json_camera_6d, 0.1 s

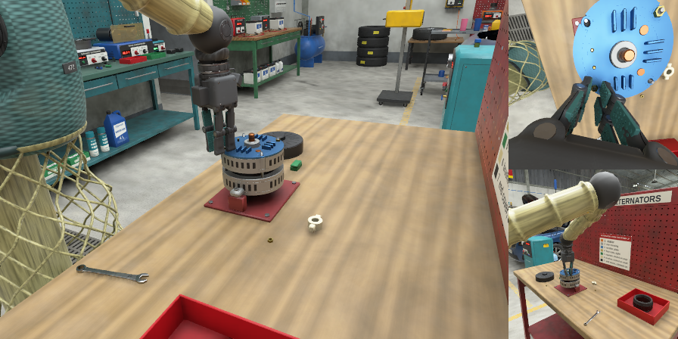R -74 -58 777, 4 91 42, 64 30 -71, 16. Camera 424, -4 -90 -42
{"arm": {"position": [-0.074, -0.058, 0.777], "rotation": [0.765, -0.302, 0.569, 0.643, 0.296, -0.706], "gripper": 0.016}}

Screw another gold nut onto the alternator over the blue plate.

{"arm": {"position": [-0.071, -0.055, 0.775], "rotation": [0.445, -0.390, 0.806, 0.895, 0.153, -0.420], "gripper": 0.017}}
